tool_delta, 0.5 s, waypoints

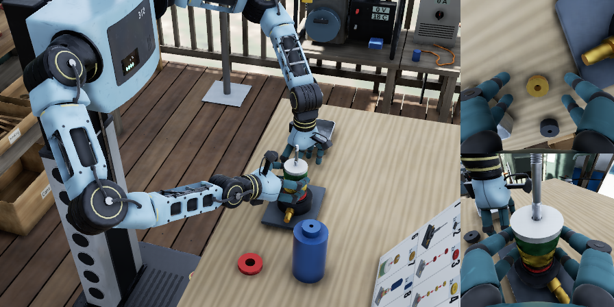R 120 918 1046, 75 36 56, 60 0 -80, 51, tips 18 -33 131, 19 34 131, -19 32 131, -19 -33 131. L 162 995 1196, 0 100 0, -75 0 -66, 74, tips 18 45 131, 19 -45 131, -19 -45 131, -19 46 131. Base. Camera 1017, -2 62 78, 100 4 0

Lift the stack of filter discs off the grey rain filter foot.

R503500499500500500485t500508499i500487498m500489498r500511498 L506506427496530531499t500501500i500500500m500500500r500500500 B500500500
